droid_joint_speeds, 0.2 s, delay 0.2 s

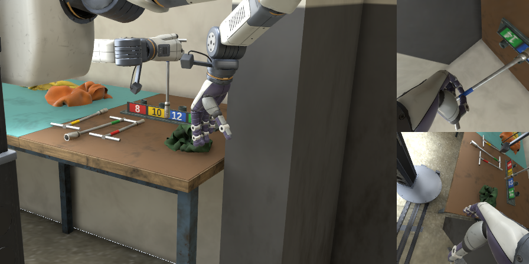R joints -15 102 -16 138 77 -47 -18, 286 -328 102, -13 -37 -92, 35 85 -39, 96, tips 15 -12 123, 21 106 124, 4 106 125, -13 107 122, -28 104 102. L joints 60 12 -89 110 -29 -92 -4, 563 -23 250, 84 55 -1, -55 84 1, 0, tips 18 -36 105, 19 -54 108, 6 -45 62, -10 -43 56, -22 -42 51. Torso joints 724. Camera -650 -815 439, 83 47 -29, 50 -87 3

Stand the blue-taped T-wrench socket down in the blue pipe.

[-0.01, -0.01, 0.01, 0.00, 0.01, -0.01, -0.01, 0.00, 0.000, 0.000, 0.000, 0.000, 0.000, 0.000, 0.000, 0.000, 0.000, 0.000, 0.000, 0.000, 0.000, 0.000, 0.000, 0.14, 0.02, 0.16, -0.53, 0.25, 0.57, 0.06, 1.00, 0.000, 0.000, 0.000, 0.000, 0.000, 0.000, 0.000, 0.000, 0.000, 0.000, 0.000, 0.000, 0.000, 0.000, 0.000, -0.001]
